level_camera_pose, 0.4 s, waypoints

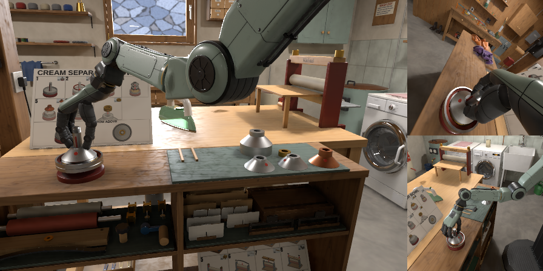R -333 245 715, 1 100 0, -99 1 17, 33, tips 29 37 150, 30 87 150, 5 91 150, -16 92 146. Camera 1199, 0 30 95, 100 -2 0
R417561429501600500401501517033t500500500i500500500m500500500r500500500

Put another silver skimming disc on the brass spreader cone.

R417560429501600500401501517040t500495500i500505500m500504500r500504500
